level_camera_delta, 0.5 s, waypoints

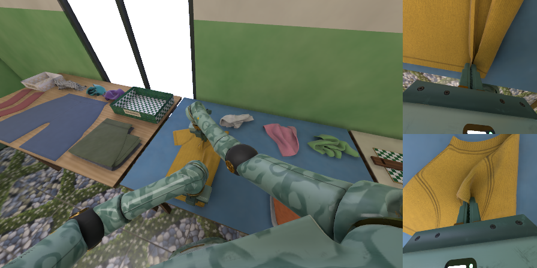R 17 575 468, 19 98 7, 93 -15 -33, 3. L -24 579 161, 0 100 -1, 95 0 -32, 2. Base. Head -14 49. Camera 1378, 0 75 66, 100 0 0

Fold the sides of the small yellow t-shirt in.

R500500500500500500502 L503501499500500501501 B500500500 E499500
